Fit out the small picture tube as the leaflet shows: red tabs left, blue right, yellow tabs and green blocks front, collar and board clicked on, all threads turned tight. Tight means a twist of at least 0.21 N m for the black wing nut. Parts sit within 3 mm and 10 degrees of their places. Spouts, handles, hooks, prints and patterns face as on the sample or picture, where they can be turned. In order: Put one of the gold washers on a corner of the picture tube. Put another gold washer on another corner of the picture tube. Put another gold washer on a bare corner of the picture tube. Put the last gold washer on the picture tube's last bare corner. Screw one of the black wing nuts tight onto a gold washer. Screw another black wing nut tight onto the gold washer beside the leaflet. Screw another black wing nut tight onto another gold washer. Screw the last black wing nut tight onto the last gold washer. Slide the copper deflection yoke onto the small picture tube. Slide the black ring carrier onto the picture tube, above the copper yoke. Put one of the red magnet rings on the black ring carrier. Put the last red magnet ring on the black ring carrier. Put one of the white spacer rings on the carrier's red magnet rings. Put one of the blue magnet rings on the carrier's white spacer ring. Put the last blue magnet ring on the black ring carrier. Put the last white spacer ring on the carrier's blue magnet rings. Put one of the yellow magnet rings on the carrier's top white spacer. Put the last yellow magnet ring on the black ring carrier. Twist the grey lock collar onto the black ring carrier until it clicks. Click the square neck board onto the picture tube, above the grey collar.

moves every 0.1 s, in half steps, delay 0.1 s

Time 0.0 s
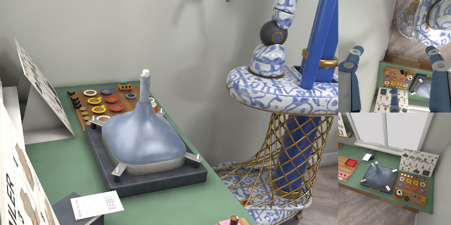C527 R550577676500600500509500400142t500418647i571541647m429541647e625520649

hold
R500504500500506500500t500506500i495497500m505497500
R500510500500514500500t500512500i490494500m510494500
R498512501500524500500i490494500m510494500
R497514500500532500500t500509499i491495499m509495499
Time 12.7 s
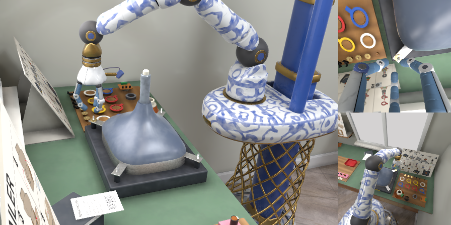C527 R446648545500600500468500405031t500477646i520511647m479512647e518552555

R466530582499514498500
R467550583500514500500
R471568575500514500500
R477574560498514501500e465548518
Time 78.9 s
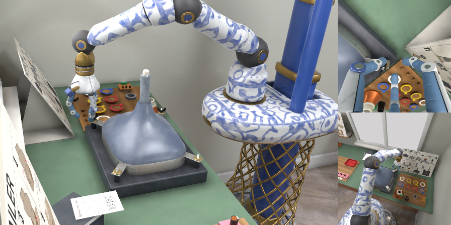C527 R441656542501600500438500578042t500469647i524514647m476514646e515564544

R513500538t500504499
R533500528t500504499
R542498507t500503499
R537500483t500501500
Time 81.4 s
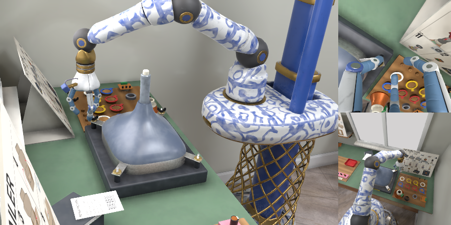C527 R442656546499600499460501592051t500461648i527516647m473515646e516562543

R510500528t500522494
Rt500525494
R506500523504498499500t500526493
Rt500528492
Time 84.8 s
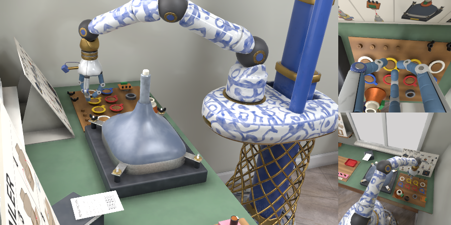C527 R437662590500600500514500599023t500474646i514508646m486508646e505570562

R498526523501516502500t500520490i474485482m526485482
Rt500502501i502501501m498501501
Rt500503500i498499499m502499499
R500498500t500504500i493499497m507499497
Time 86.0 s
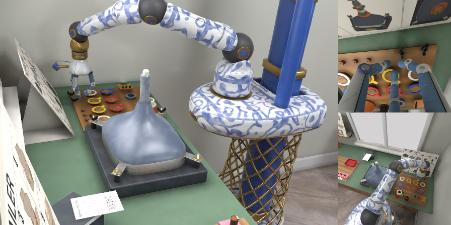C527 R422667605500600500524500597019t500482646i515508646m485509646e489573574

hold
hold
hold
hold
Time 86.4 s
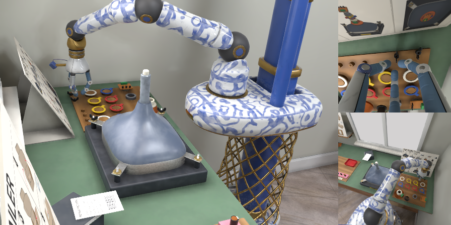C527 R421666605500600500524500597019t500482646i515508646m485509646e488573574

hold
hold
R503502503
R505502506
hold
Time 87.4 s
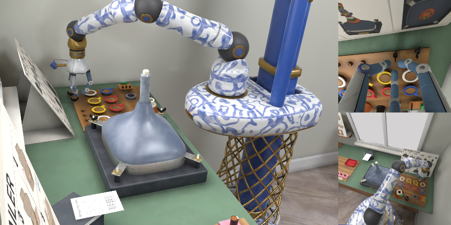C527 R422667606500600500524500597019t500482646i515508646m485509646e488572574

R500536503t500502500i498499500m502499500
R500532503t500504500i497498500m504498500
R500516500500502500500t500504500i496498500
Rt500504500i496498500m504498500
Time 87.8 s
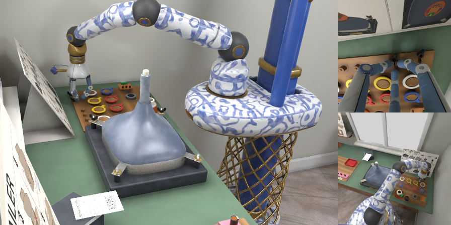C527 R421673607500600500524500597013t500485646i513507646m488507647e487576575

R500502500500500500500t500504500i496498500m504497500
Rt500504500i496498500m504497500
Rt500504500i496498500m504497500
Rt500504500i496498500m505498500
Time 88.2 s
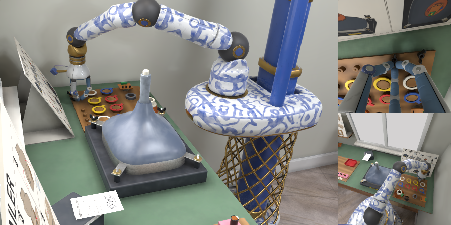C527 R421673607500600500524500597004t500490646i509505647m492504647e487576575

R500496500t500501500i500499500m505498500
R500486500t500503498i496497497m504498497
R500474497500498500500t500506496i491494494m507495494
R501460489500492500500t500510495i487493492m510494492
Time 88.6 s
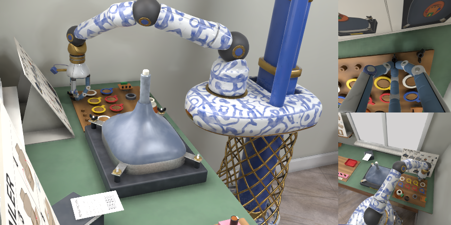C527 R421670607500600500524500597000t500491646i508505646m495503646e488574575

R502448477500486500500t500509495m509495494
R508440452500480500500i489493493
R512434426500474500500t500506497i492494495m506497497
R517442409502472499500
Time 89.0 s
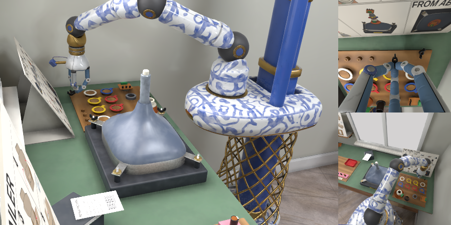C527 R423658597499600500510500600000t500492646i507505646m495503645e493565569

R519452400500472497500
R524462393499472498500t500507496i491493494m507496495
R527468393500472500500
R530474394500472500500e541476449
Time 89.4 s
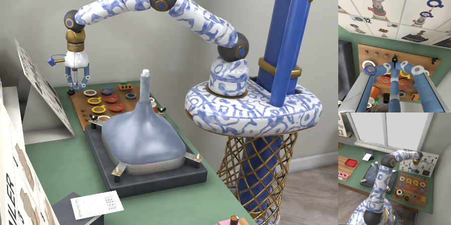C527 R428649575499600500489500599000t500492646i507505646m495503645e501557559

R531478395499472498500
R533482394499472498500
R535484394500472500500i491493494m506497497
R540486393500472500500
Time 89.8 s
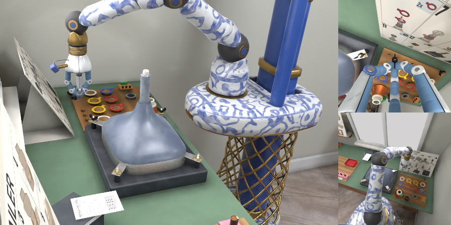C527 R435645552499600500468500595000t500492646i507505646m495503645e510553550

R541488395499472498500
R541490395500472497500
R542490396500472500500i491492493
R545494397500472500500t500508496i490492493m507496496
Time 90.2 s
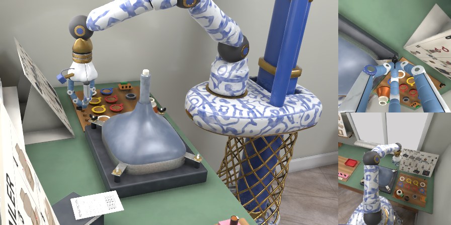C527 R444643530500600500449499586000t500492646i507504646m495503645e518551542

R548494397499472498500
R549498399499472498500
R552498399499472498500
R555498399500470500500t500509495i490491492e532512464
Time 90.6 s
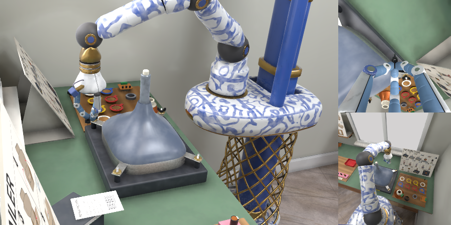C527 R454642508500600500432500573000t500492646i507504646m495503645e524552536

R555500402500472500500i489491492m508496495
R557502402497472500500
R557506405499472498500
R560510408499472498500
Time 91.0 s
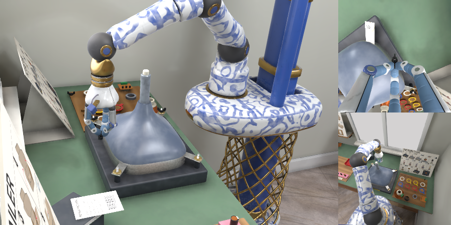C527 R466643487500600500418500557000t500492646i507504645m495503645e530555529

R557512415500472500500
R547514437498476501500
R530516463497482500500
R513512484499490498500
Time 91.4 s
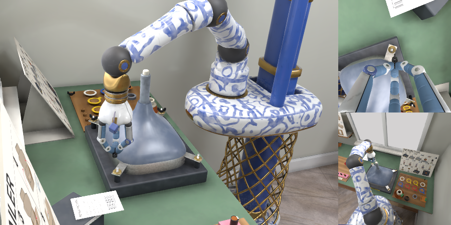C527 R476646473500600500409500542000t500492646i507504645m496503645e533559524

R503504495
hold
Rt500510495i489490492
R498500501
R501510502501500502500
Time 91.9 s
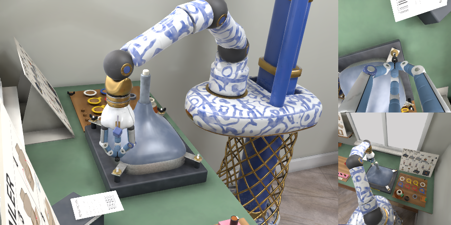C527 R477647472500600500409500540000t500492646i507504645m496503645e533560523

R501520502504500502500
R501522502505500503500
R501520502504500502500
R502512499
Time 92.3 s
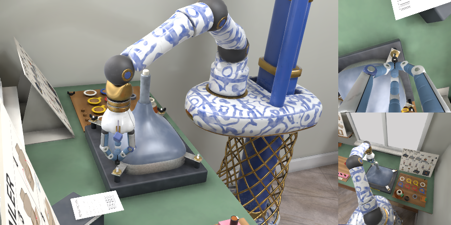C527 R477650472499600503409498540000t500492646i507504645m496503645e534562522

R499506498501500502500t500510494m507496496
R500502500
R503500500
R503500503
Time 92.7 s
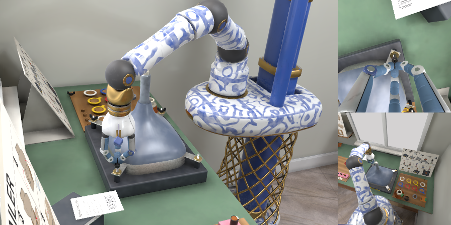C527 R477652472498600504409497540000t500492645i507504645m495503645e534563521

hold
R497500503
R496500501
R499504498
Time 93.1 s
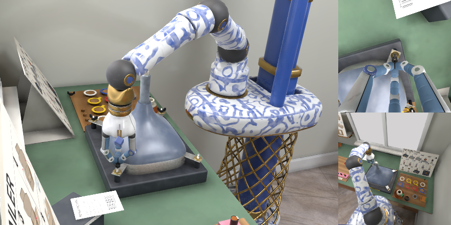C527 R477652472498600504409497540000t500492645i507504645m495503645e534563521

R502506499
R502510499i489489491m507497496
R500512500
R500508500
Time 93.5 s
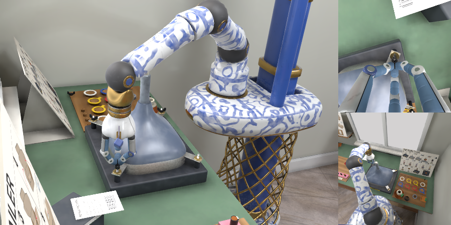C527 R477654472498600504409497540000t500492645i507504645m496503645e534564521

hold
hold
R502500499496486498500t500508496i491492494m504498498
R502502496492474496500t500503499i497497498m502499499
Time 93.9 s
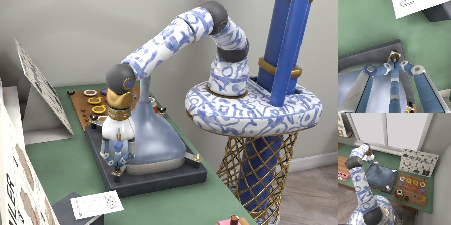C527 R477655472498600504408497539000t500492645i507504645m496503645e533563521

R501500492493468495500t500499500i501500500m500500499
R501500489497466497500t500498500m500500499
R502500483499466498500t500498500i503499500m500501499
R501500479498466501500t500497500i505499500m500501499
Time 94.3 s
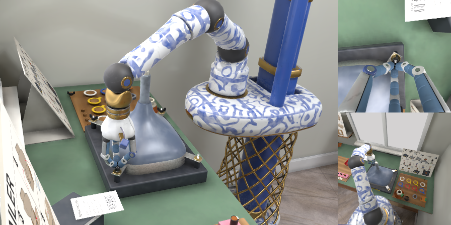C527 R477655471500600500401500517002t500491646i505507645m491504646e531563523

R498500476498468501500t500493500i510501501m497504499
R496502473499466498500t500486500i518506502m491507498
R494504474499466498500t500480500i524508502m488510498
R488504479500466500500t500482500i514506501m488507500
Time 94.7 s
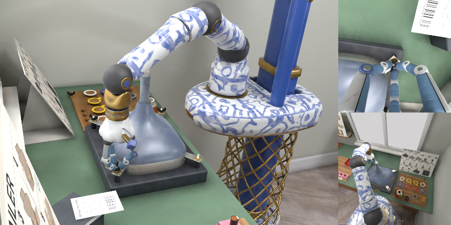C527 R476655467500600500400500492020t500481646i515510645m485509645e528567522

R473500476498468501500t500494501i506503501m493504501
R459500474500468500500t500502501
R457502491499476498500
R463500512497484500500
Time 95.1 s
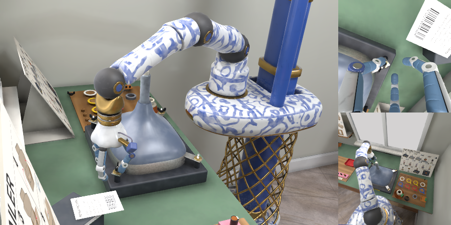C527 R470655462500600501405500469043t500468647i525514647m476514646e521577521

R478500530498492501500t500504499
R496500542t500503499
R519498536
R536498522
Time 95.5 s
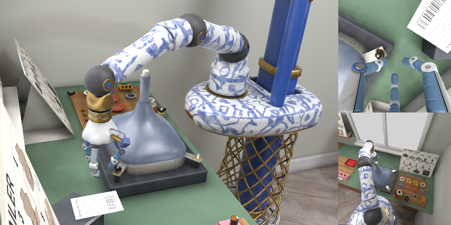C527 R467655468500600500407500464039t500474646i525514647m476514646e522570524

R541500500e533474494
R536500481t500498501
R521500465t500497501
R501500460
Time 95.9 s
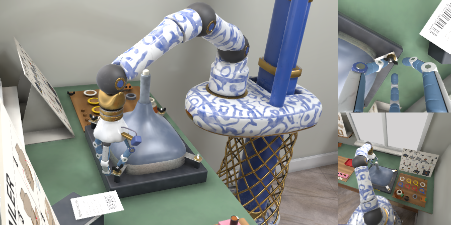C527 R474655467500600500407500464039t500474646i525514647m476514646e527568522

R480502465
R464502478
R460500501
R465500520
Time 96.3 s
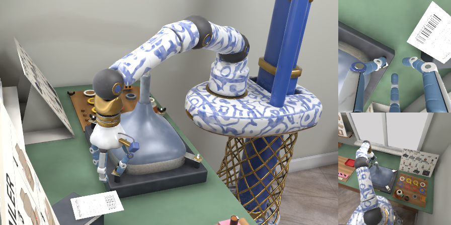C527 R470655461500600500407500464042t500470647i525514647m476514646e522577521

R479500535t500503499
R498500542
R522498536t500501500
R538498521
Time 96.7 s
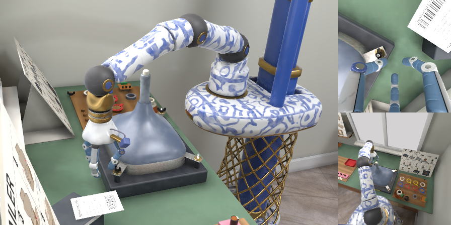C527 R467655468500600500406500465039t500474646i525514647m476514646e523570524

R542500497
R534500478t500497501
R517500463
R499500457t500497501
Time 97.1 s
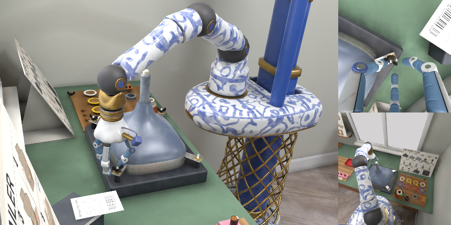C527 R474655467500600500407500464040t500473647i525514647m476514646e526568522

R478502466t500499500
R465502482
R460502504t500502499
R465502523
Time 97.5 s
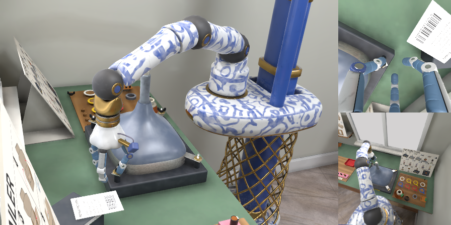C527 R470655461500600500407500464043t500469648i525514647m476514646e521578521

R482500538t500504499
R501498543t500503499
R522498534t500502500
R538500518
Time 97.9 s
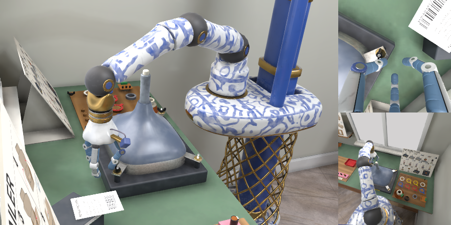C527 R467656469500600500407500465039t500474646i525514647m476514646e523569524

R540500496t500499501
R532500476t500497501
R515500462t500497501
R497500458t500497500
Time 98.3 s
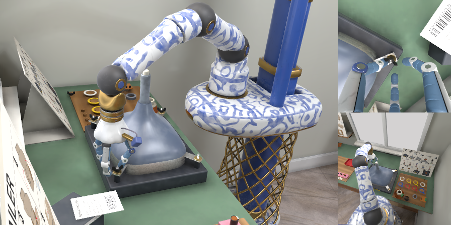C527 R474656467500600500407500464040t500473647i525514647m476514646e526568522

R476502468t500499500
R462502485
R461500506
R466500525t500504499
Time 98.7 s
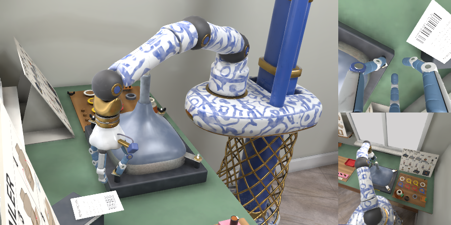C527 R469656461500600500407500464043t500469647i525514647m476514646e521578521

R485500538
R504500543t500503499
R526500533t500501500
R540498514t500499500
